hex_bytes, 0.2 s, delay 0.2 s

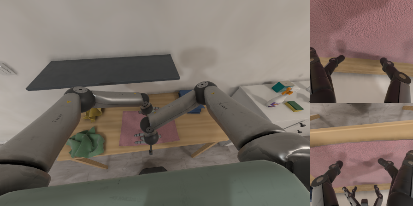R -31 725 254, -5 95 32, -99 -2 -11, 86, tips 0 -55 145, 23 102 130, 0 48 146, -23 103 128. L -59 726 466, -4 89 45, -99 1 -10, 87, tips 0 56 146, 23 -102 130, 0 -49 147, -23 -99 132. Base. Head -6 52. Camera 765, 0 79 61, 100 0 0

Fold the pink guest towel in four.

80E80282480080080056280080080080080E7F480080080080080080080C803820805833800552800800800800800800800800800800800800800800800800800
